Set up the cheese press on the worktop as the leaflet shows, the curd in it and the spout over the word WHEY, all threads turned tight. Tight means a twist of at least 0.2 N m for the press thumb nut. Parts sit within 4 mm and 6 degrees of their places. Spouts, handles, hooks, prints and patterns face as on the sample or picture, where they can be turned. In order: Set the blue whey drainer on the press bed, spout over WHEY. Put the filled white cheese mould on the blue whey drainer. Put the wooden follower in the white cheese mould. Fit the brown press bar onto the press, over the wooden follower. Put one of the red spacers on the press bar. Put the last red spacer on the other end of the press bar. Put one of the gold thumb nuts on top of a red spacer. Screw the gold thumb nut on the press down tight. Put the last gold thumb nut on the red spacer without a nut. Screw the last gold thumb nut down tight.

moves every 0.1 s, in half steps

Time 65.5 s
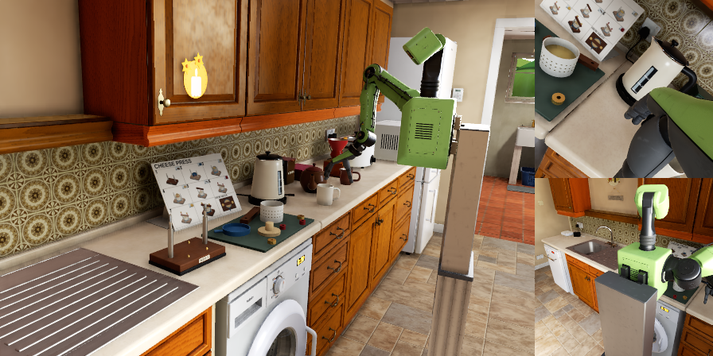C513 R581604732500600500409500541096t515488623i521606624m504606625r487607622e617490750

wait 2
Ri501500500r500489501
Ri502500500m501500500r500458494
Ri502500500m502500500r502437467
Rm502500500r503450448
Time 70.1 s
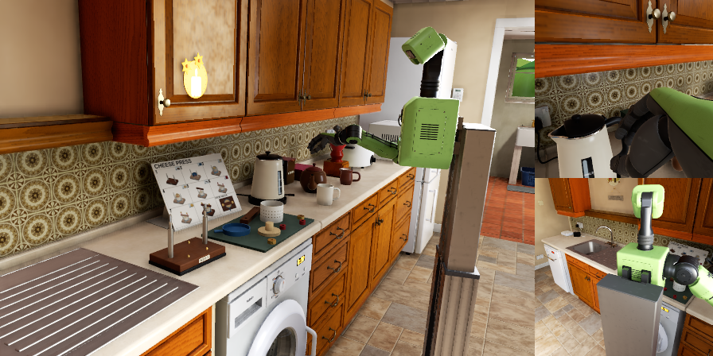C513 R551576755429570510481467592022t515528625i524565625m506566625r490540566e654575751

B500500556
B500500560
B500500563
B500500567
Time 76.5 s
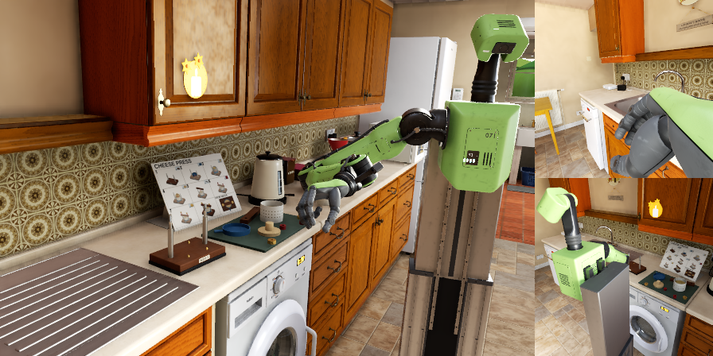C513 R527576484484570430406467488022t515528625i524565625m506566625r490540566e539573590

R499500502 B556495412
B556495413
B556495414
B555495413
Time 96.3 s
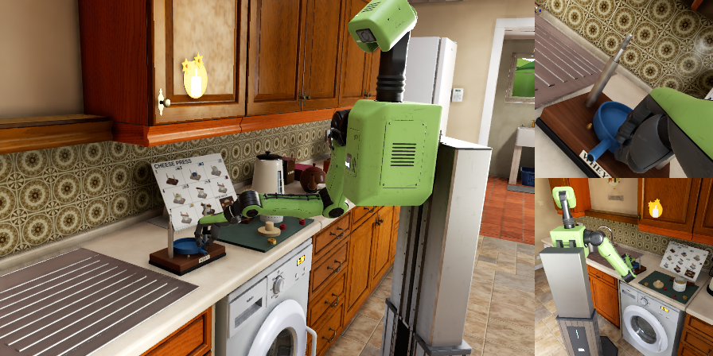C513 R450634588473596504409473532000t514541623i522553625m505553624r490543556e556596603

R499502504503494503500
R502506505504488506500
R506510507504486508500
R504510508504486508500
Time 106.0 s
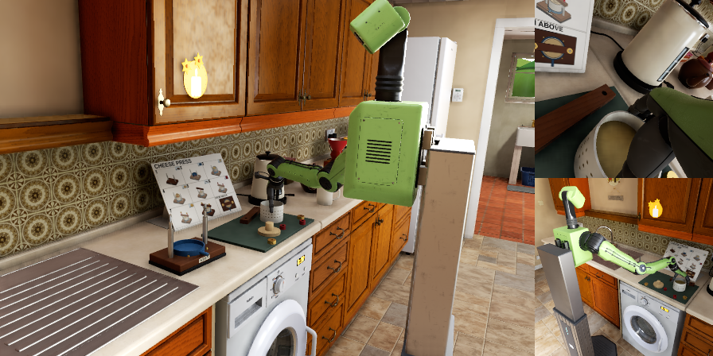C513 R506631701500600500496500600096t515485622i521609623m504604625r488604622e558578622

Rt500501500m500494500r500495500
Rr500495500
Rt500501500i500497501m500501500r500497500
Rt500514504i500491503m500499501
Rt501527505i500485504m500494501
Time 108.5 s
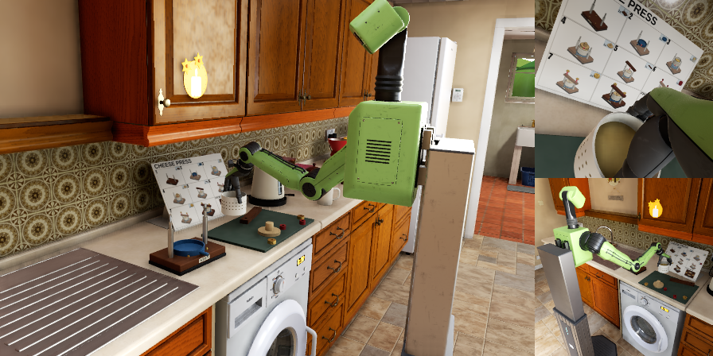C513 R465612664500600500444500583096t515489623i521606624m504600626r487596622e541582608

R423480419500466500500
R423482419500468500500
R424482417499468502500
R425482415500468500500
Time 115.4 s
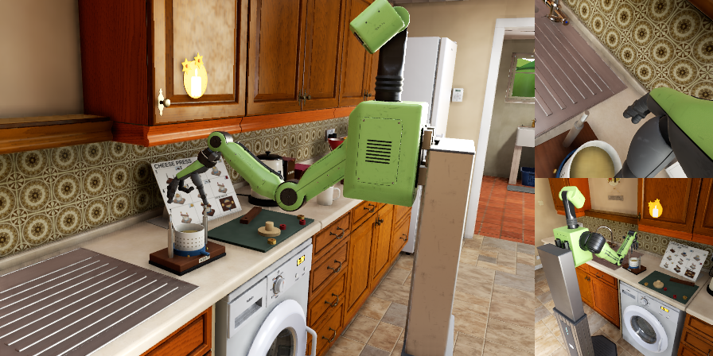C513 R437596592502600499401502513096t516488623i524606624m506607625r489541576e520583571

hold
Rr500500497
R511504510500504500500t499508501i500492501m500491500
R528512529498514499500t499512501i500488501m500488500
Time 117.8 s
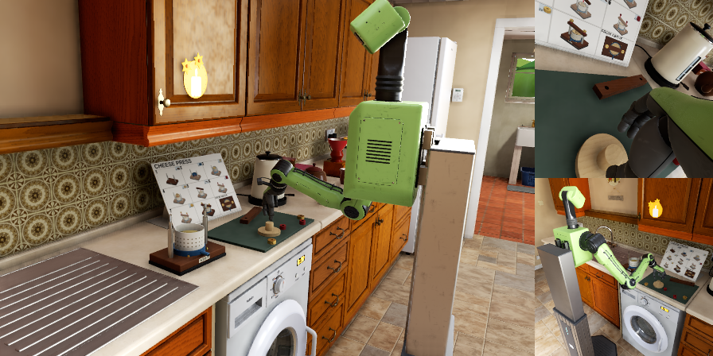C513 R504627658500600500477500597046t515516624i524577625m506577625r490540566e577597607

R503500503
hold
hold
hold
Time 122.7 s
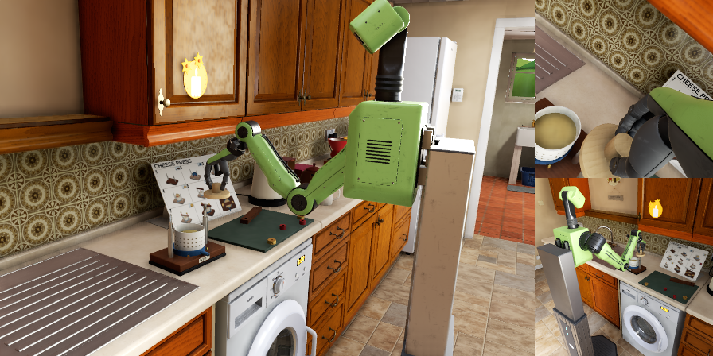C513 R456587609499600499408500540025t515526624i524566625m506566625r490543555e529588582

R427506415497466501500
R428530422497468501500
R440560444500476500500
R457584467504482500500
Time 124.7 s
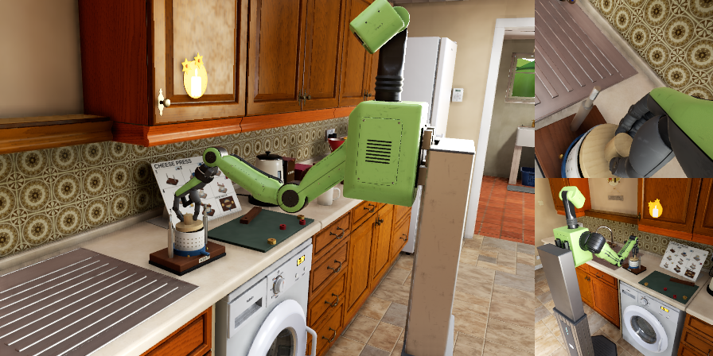C513 R437611593509600498401509513025t515526624i524566625m506566625r490543555e522585572

R507510498501504515500
R509508499501504513500
R506508500501502509500
R502506501
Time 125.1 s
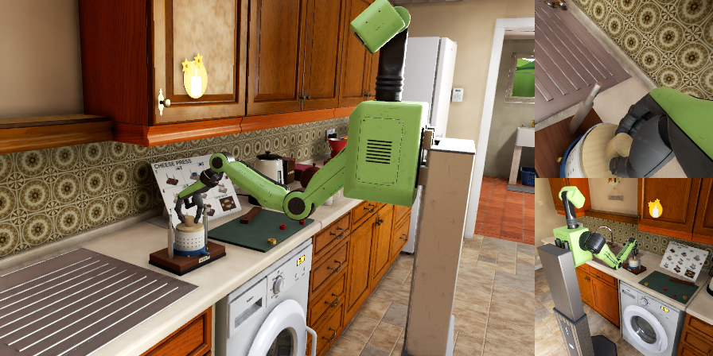C513 R438613593500600499401500516025t515526624i524566625m506566625r490543555e527590570

hold
hold
hold
hold
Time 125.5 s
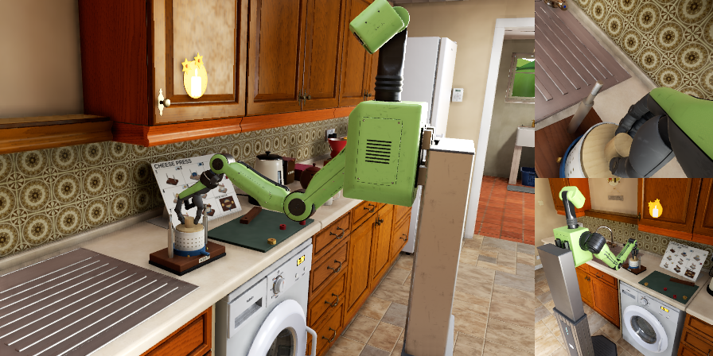C513 R438613593500600499401500516025t515526624i524566625m506566625r490543555e527590570

hold
R500510500
R500520500
R501522498
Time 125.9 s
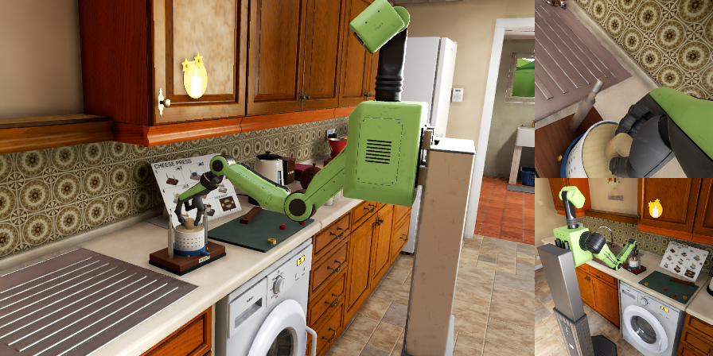C513 R438615593500600499401500516025t515526624i524566625m506566625r490543555e528590569

R500514500
R500506500500500500500
R500502500
hold
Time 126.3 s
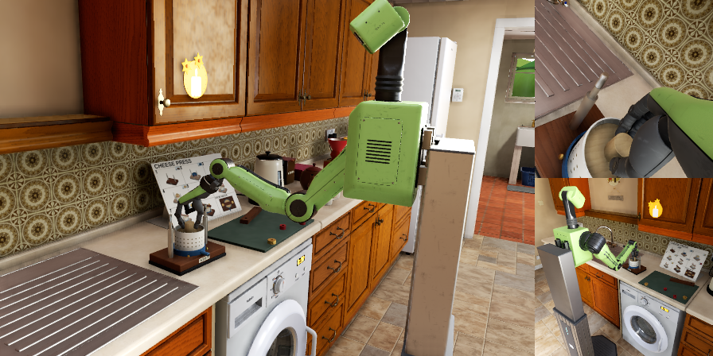C513 R438617593500600500401500516025t515526624i524566625m506566625r490543555e528591569

hold
Rt501509498i499493498m500496499
Rt500503500i500498500m500499500
Rt500499500i500501500m500501500
Rt500498500i500502500m500502500
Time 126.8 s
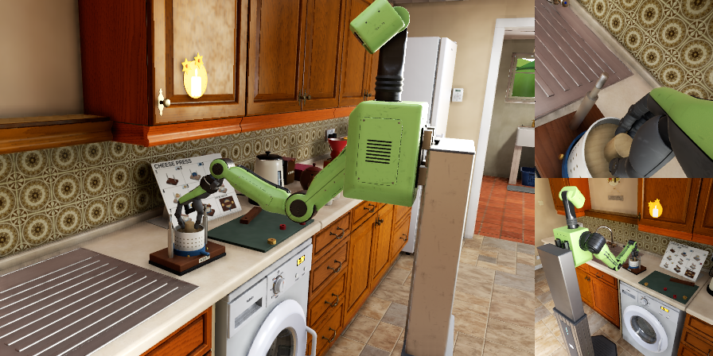C513 R438617593500600500401500516027t515525625i524567626m506566625r490543555e528591569

Rt500497500i500504500m500504500
Rt500496500i500504500m500504500
Rt500496500i500506500m500505500r500498504
Ri500504500m500504500r500499505
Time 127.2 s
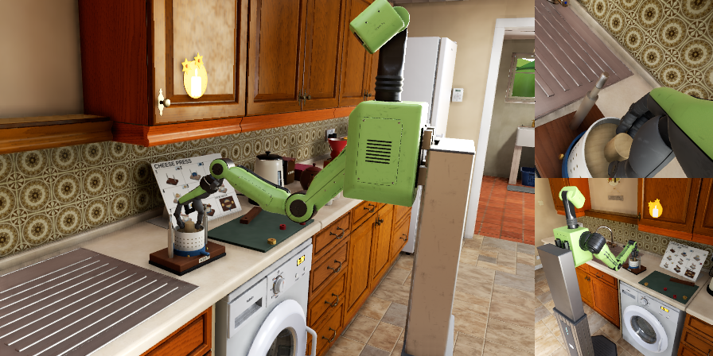C513 R438617593500600500401500516034t515522624i524571626m506570625r490543555e528591569

Rr500499505
Rr500499506
R500498500m500501500r500499505
R500490500r500499504
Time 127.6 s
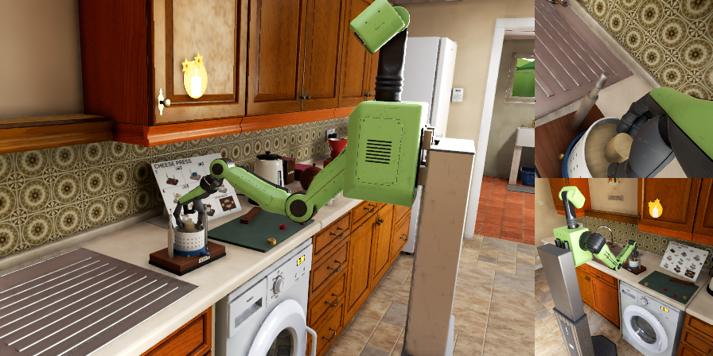C513 R438617593500600500401500516039t515520624i524574626m507574625r490541563e528591569

R500478500
R500464500
R501454498t500496500i500504500m500504500
R500436500t500495500i500505500m500505500
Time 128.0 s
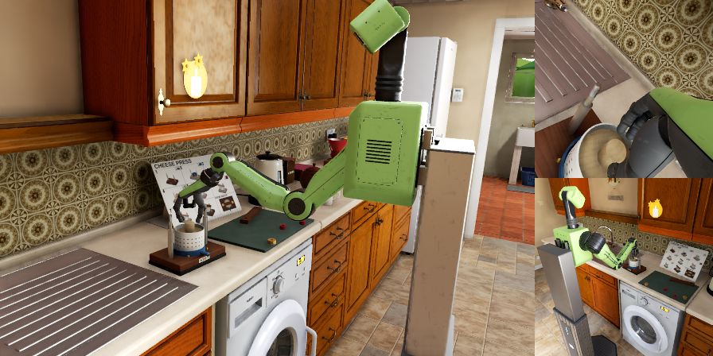C513 R438612593499600499401500516040t515520624i524574626m507574625r490540566e527589570

R500426500500498500500
R500432500
R501448498
R499470497
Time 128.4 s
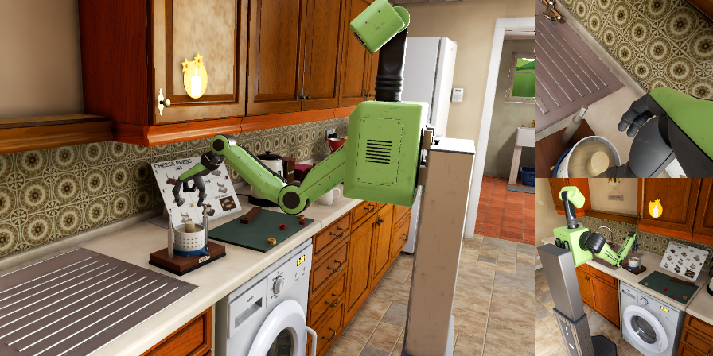C513 R438597593499600499401499515049t514515624i524579626m507579625r490540566e522585571

hold
R500500500
hold
R500504500t501504500i500496500m500496500
R500520500t501505500i500498500m500498500
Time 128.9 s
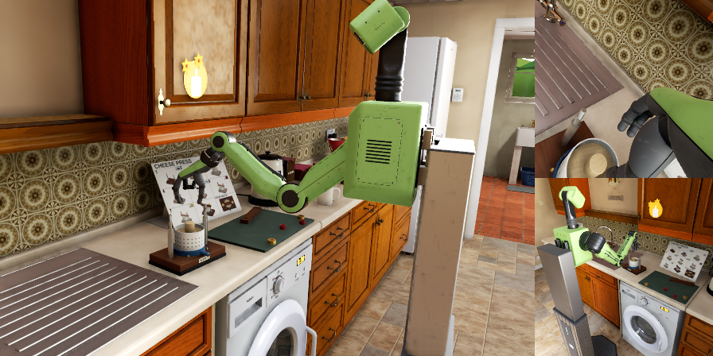C513 R438596593499600499401500515048t515516624i524578626m507578625r490540566e522584571

R500538500t501510499i499496499m500497499r500500498
R500548500t500502500i500498500m500499500r500500501
R500552500t500505500i500496500m500497500r500500499
R500552500t499496500i501500500m500499500r500500501
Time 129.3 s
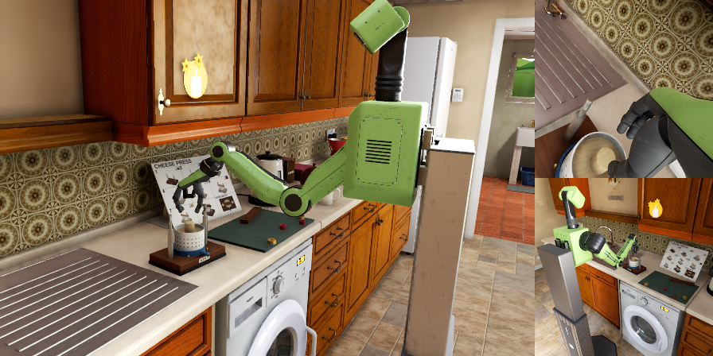C513 R438604593500600499401500515038t515522624i524575625m507576625r490540565e525587570

R500552500i500501500m500499500
R500544500502500501500
R500538500
R500528500500500500500
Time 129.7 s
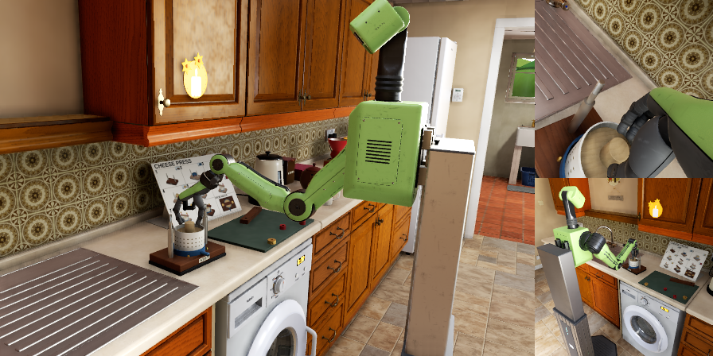C513 R438614593500600500401500515041t515519624i524575625m506574625r490540566e527590569

R500520500
hold
R500504500
R500500500
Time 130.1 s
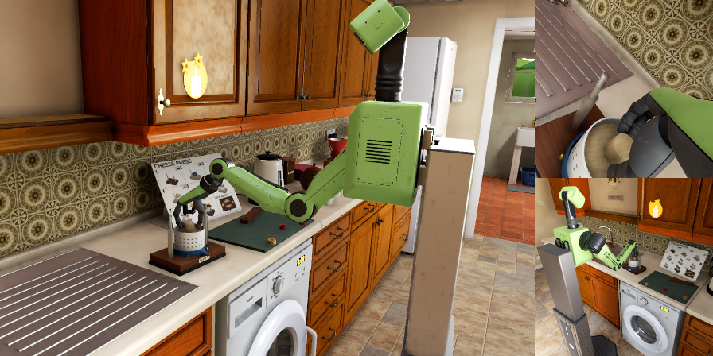C513 R438617593500600500401500515041t515519624i524575625m506574625r490540566e528591569

Rt500505500i500495500m500496500
hold
Ri500495500m500496500
Rt500503500i500495500m500496500
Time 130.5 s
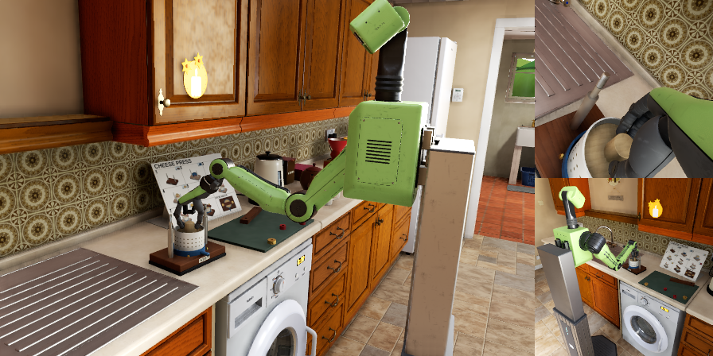C513 R438617593500600500401500515032t515523624i524570625m506571625r490540566e528591569

Rt500503500i500495500m500496500
Rt500503500i500495500m500496500
Rt500499500i500499500m500496500
Rm500496500
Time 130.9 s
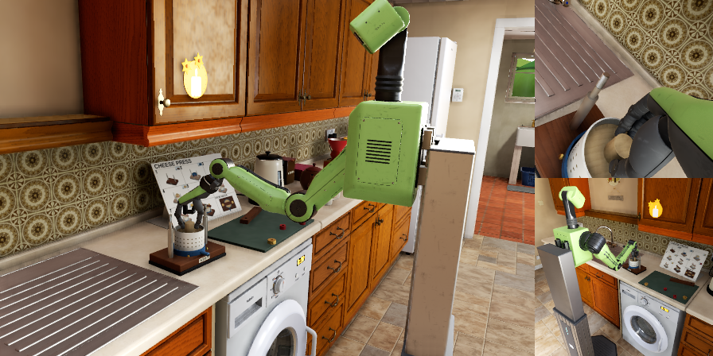C513 R438617593500600500401500515027t515524624i524566626m506566625r490540566e528591569

Rt501503500i500497500m499500500
Rt501509499i499495499m500499499r500500499
Rm500498499r500500497
Ri499495498m500496498
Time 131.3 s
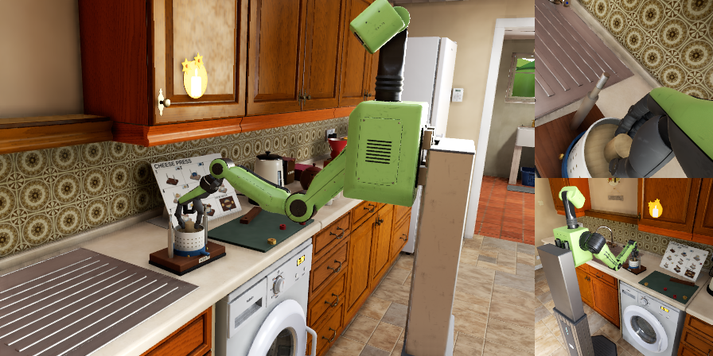C513 R438617593500600500401500515026t515525624i524566626m506566625r490540564e528591569

Rt501508498i499494498r500500497
R496500500r500500497
Rt500509498m500497499
R493500502r500500497
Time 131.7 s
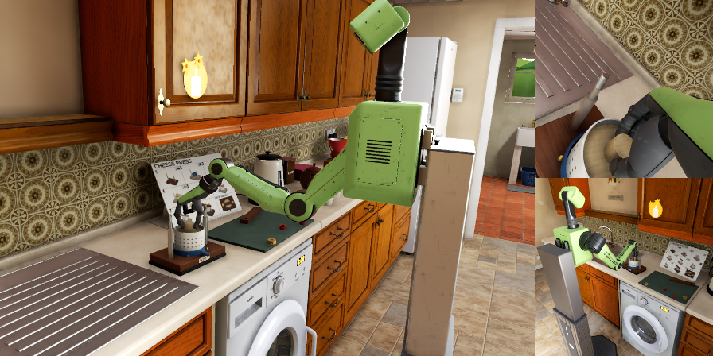C513 R437617593500600500401500515025t515525624i524565625m506565624r490540560e528590569

hold
Rt501510498r500501497
hold
Rm500496499r500501498
Ri499494499r500501499
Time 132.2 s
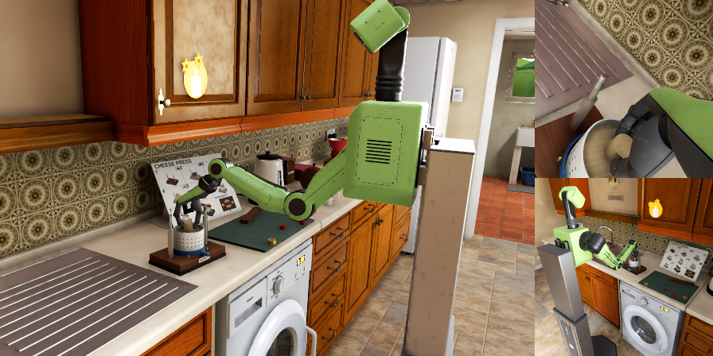C513 R437617593500600500401500515025t514525624i524565626m506565625r490542556e527590570

Rt501505499i500497499m500498499
Rt500501500i500500499m500500499r500499501
Rt500499500i500502500m500502500r500499501
Rt500497500i500503500m500503500
Rt500496500i500504500m500504500
Rt500495500i500507500m500506500r500500502
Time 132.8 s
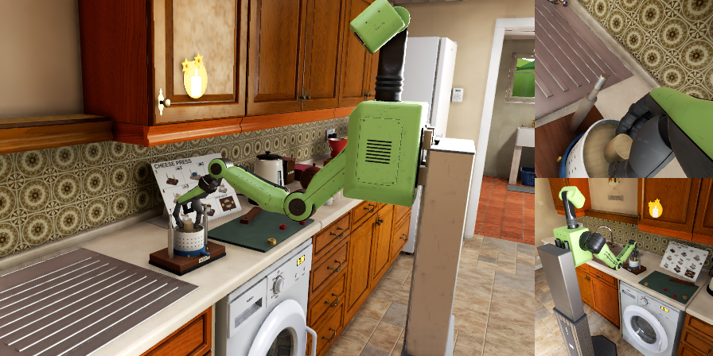C513 R437617593500600500401500515033t514521624i524570625m506569624r490541557e527590570

Rt500497500m500505501r500499505
Rt501499500m500504501r500499506
Rr500500505
Rr500500504
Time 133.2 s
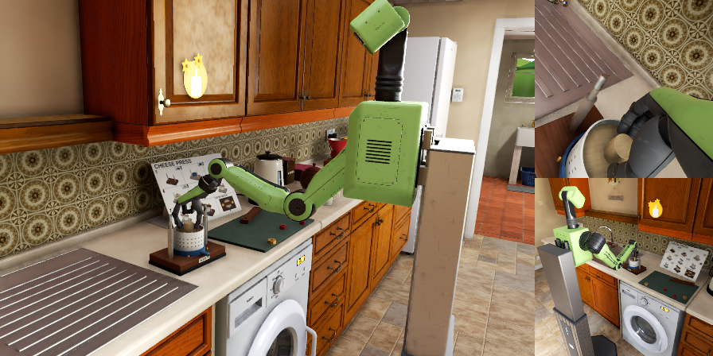C513 R437617593500600500401500515040t515519624i524574625m506574625r490540564e527590570

R500494500
R500484500
R500472500
R500460500
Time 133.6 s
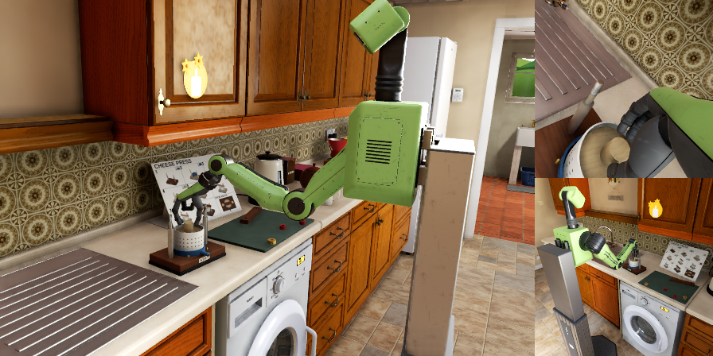C513 R437613593500600500401500515040t515519624i524574625m506574625r490540566e527589570

R500444500500498500500t500495500i500505500m500505500
R498430499
R499428497
R501438498
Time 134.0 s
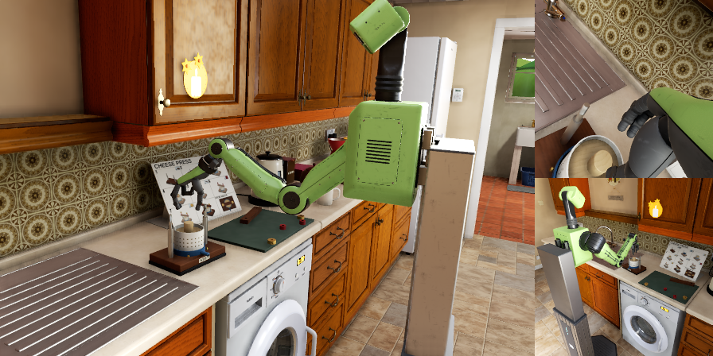C513 R437600593499600500401499514049t515515624i524579625m506579625r490540566e523585571

R500458500
R500482500
hold
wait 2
B500500504
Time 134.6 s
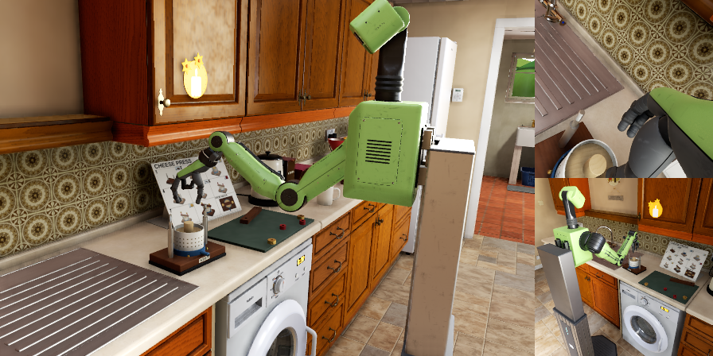C513 R437596593500600500401500514049t515515624i524579625m506579625r490540566e521583571

B500500510
B500500518
B500500525
R499500497 B500500532
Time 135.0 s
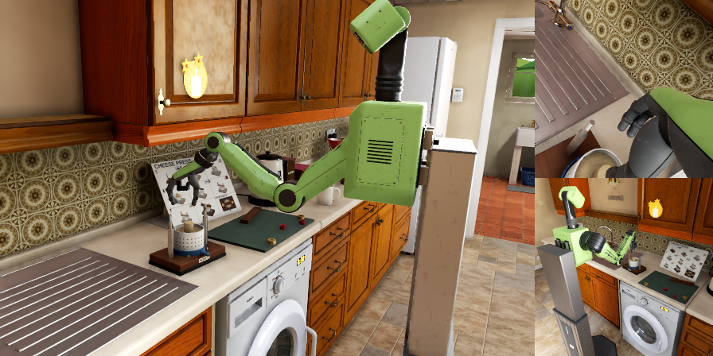C513 R433596587500600500400500510049t515515624i524579625m506579625r490540566e518583569

B500500539
B500500546
B500500552
R499500497500498500500 B500500557
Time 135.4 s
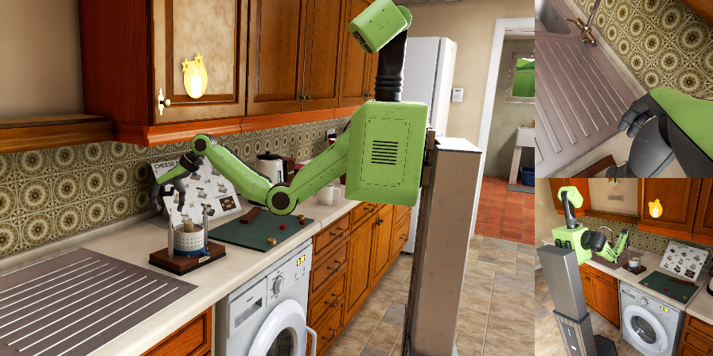C513 R425596567500600500400500497049t515515624i524579625m506579625r490540566e512583560

B500500562
B500500568
R501498498500500500500 B500500572
B500500576
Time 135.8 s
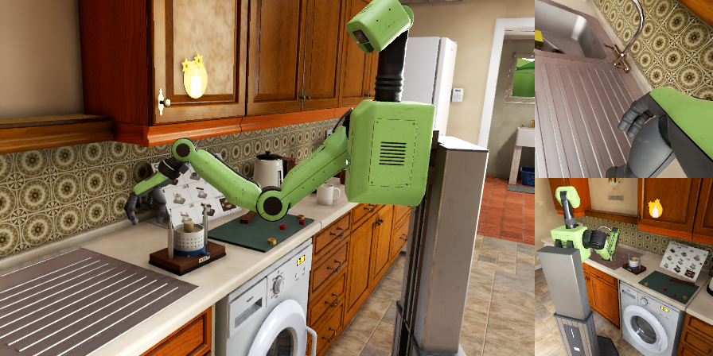C513 R418596535500600500403500477049t515515624i524579625m506579625r490540566e504583545

B500500579
R500500500 B500500583
B500500584
B500500586
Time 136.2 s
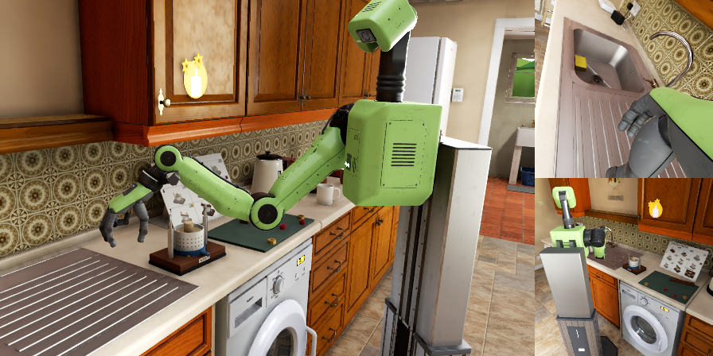C513 R417596495500600500411500454049t515515624i524579625m506579625r490540566e499583525

R501500498 B500500587
B500500588
B500500587
B500500587
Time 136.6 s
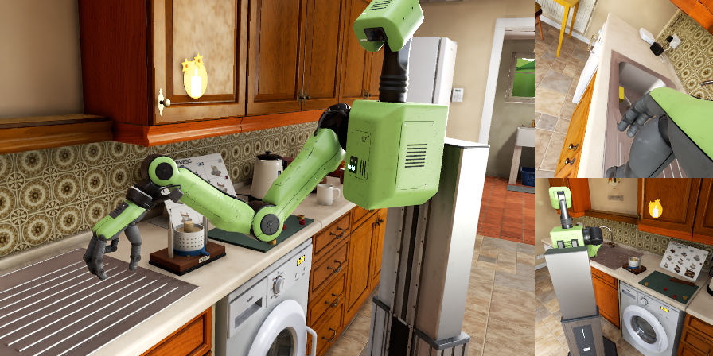C513 R426596459500600500423500436049t515515624i524579625m506579625r490540566e499583504

B500500586
B500500584
B500500581
B500500577
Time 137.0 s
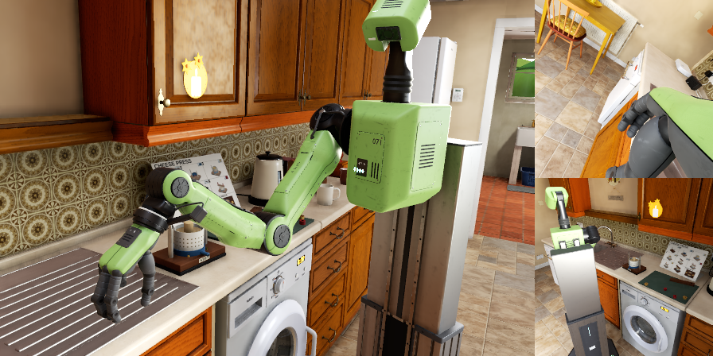C513 R447596417500600500444500417049t515515624i524579625m506579625r490540566e503583483

B500500573
B500500569
B500500563
R499500502 B500500558
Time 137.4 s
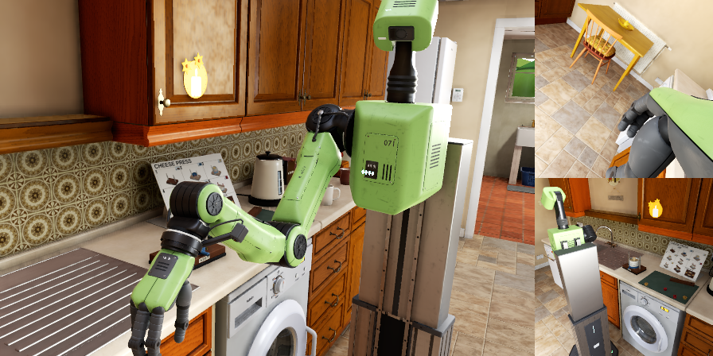C513 R469596392500600500462500408049t515515624i524579625m506579625r490540566e511583468

B500500553
B500500546
B500500539
B500500533
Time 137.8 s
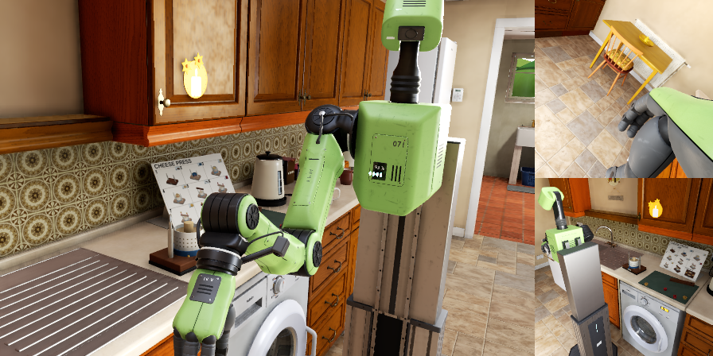C513 R487596377500600500475500403049t515515624i524579625m506579625r490540566e518583458

B500500526
R499500502 B500500519
B500500511
hold
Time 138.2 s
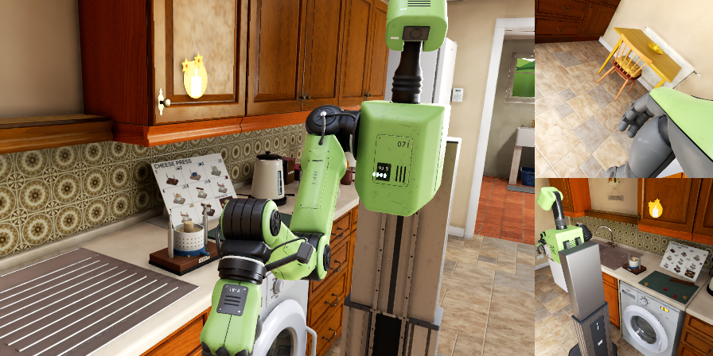C513 R495596372500600500481500402049t515515624i524579625m506579625r490540566e522583454

R497498501 B495500500
B487500500
B478500500
B470500499
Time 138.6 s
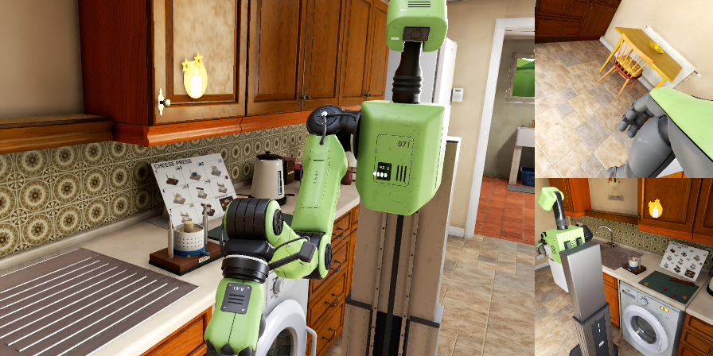C513 R496596375500600500481500402049t515515624i524579625m506579625r490540566e524583459

B461500499
B454500499
B447500500
B442500499
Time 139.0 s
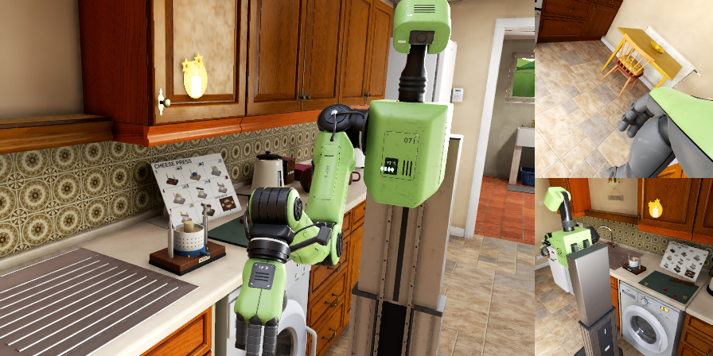C513 R505596392500600500481500402049t515515624i524579625m506579625r490540566e532583475

B437500499
R503498503 B433500499
B430500500
B428500500
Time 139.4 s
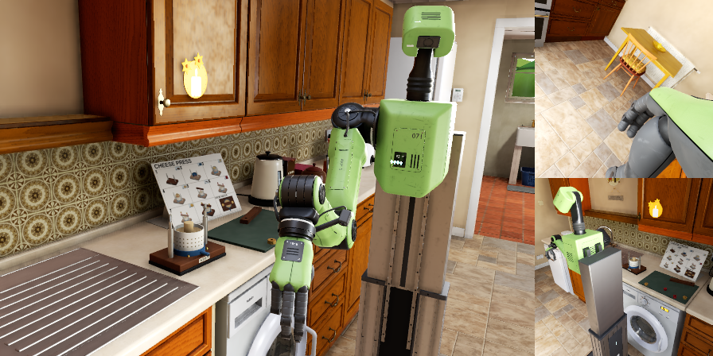C513 R517596418500600500480500402049t515515624i524579625m506579625r490540566e544583500

B427500499
B427500499
B429500499
B431500499
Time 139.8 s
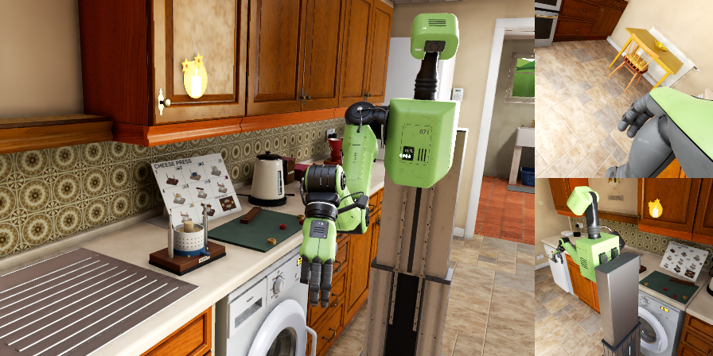C513 R531596445500600500480500402049t515515624i524579625m506579625r490540566e558583528

B435500499
B438500500
B444500500
B451500500
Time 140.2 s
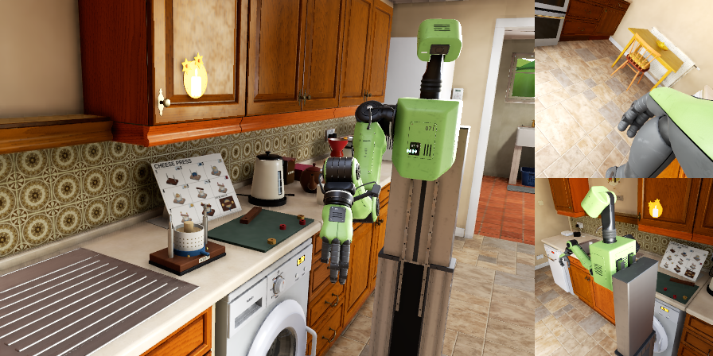C513 R543596469500600500480500402049t515515624i524579625m506579625r490540566e570583551

B459500499
B466500499
B474500500
B483500500
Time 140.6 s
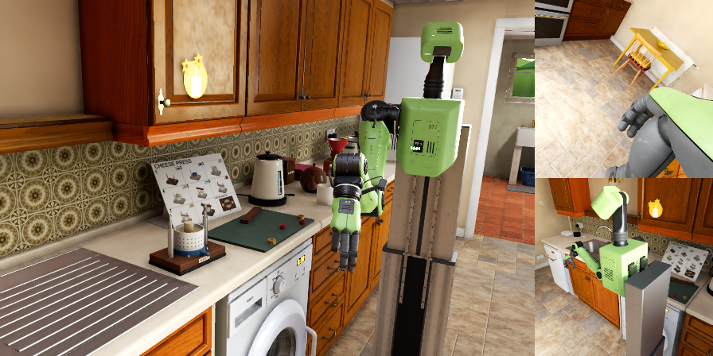C513 R549596482500600500480500402050t515515624i524579625m506579625r490540566e576583565

B492500500
B498500498
B500500492
B500500484
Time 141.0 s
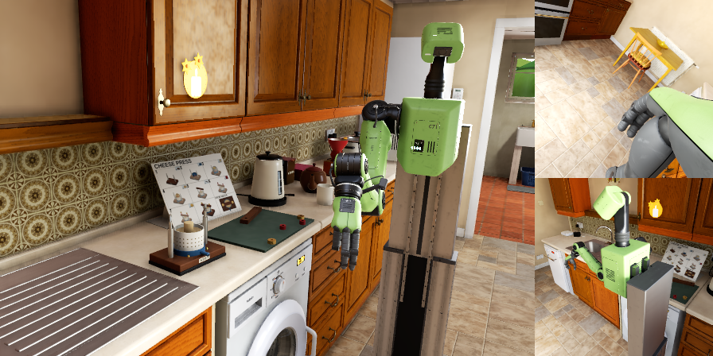C513 R550596484500600500480500402050t515515624i524579625m506579625r490540566e577583567

B500500475
R500498506 B500500468
R499498504500502500500 B500500461
B500500454
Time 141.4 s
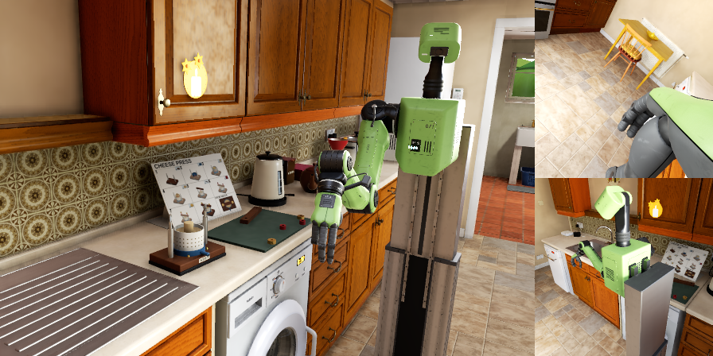C513 R537596493500600500470500404050t515515624i524579625m506579625r490540566e572583573

B500500448
R500500500 B500500442
R499500502 B500500436
B500500431
